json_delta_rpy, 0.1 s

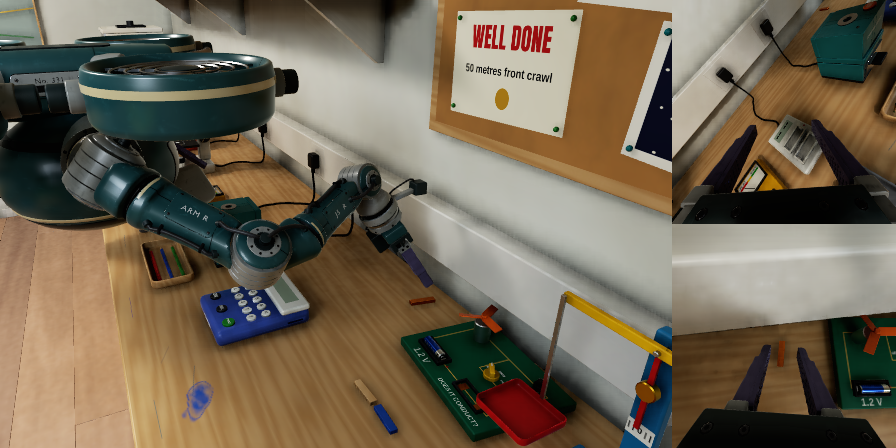R 515 -275 67, 53 -11 -84, -21 -98 0, 38. L 223 323 122, 73 -41 -55, -66 -63 -41, 80. Camera 18 -933 537, 40 82 -41, 90 -44 0

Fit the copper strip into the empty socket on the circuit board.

{"right": {"position": {"x": 1.2, "y": 0.6, "z": -8.5}, "rotation": {"roll": -0.6, "pitch": -2.8, "yaw": 0.0}}}
